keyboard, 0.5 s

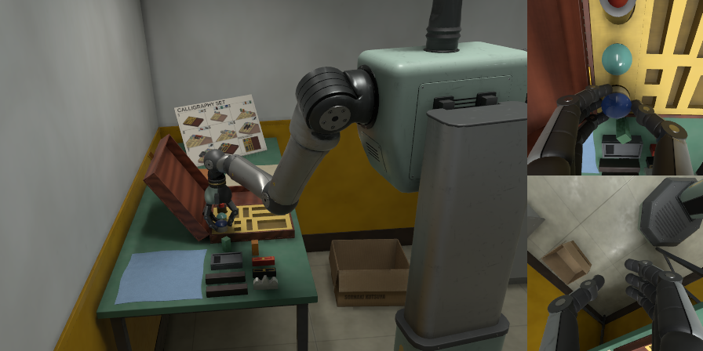R 506 701 1380, 0 100 0, -46 0 -89, 30, tips 0 -25 145, 23 23 147, 0 23 146, -23 23 146. L -181 796 1327, -1 100 -1, 100 1 0, 39, tips 0 31 145, 23 -13 146, 0 -26 146, -23 -15 146. Base. Camera 858, -2 42 91, 100 4 0

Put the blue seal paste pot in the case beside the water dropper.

R> x1 L> f5 x15 thumb 0 -1 0 index 0 1 -1 middle 0 1 0 ring 0 0 1
